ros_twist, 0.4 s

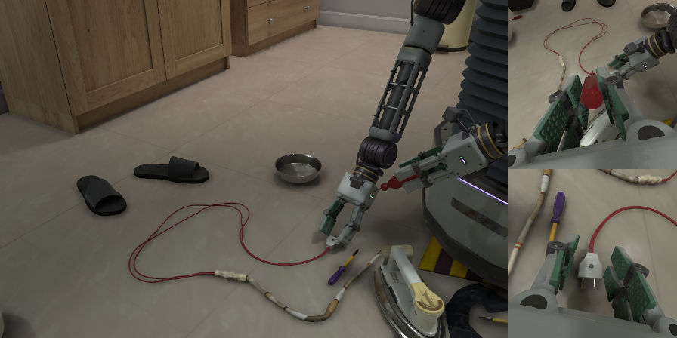R 462 -247 43, 68 20 -70, 28 -96 0, 46. L 437 -64 289, 38 -66 -64, -86 -50 0, 23. Camera 1084 489 756, -41 -77 -49, -88 48 -2

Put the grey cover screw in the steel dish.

right_twist: {linear: {x: 0.025, y: 0.008, z: 0.022}, angular: {x: -0.17, y: 0.51, z: 0.04}}
right_gripper: {position: 0.046}
left_twist: {linear: {x: 0.000, y: 0.000, z: 0.000}, angular: {x: 0.00, y: 0.00, z: 0.00}}
left_gripper: {position: 0.000}
